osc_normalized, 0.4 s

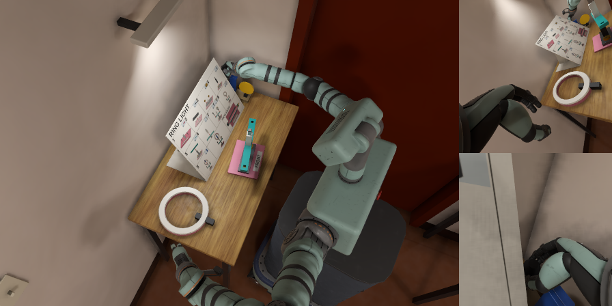R 716 -378 102, 37 28 -88, 61 -80 0, 25, tips 13 21 104, 20 58 105, 5 59 105. L 379 415 220, 16 -7 -98, -89 42 -18, 33, tips 13 -16 104, 20 -62 105, 6 -62 105. Base. Camera 121 570 1364, 25 -42 -87, -86 -52 1

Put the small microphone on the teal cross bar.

[-0.030, 0.010, 0.478, 0.000, 0.000, 0.000, 0.74, 0.000, 0.000, 0.000, 0.000, 0.000, 0.000, 0.000, 0.000, 0.000, 0.000, 0.000, 0.000, 0.000, 0.000, 0.000, 0.18, 0.000, 0.000, 0.000, 0.000, 0.000, 0.000, 0.000, 0.000, 0.000, 0.000, 0.000, 0.000]
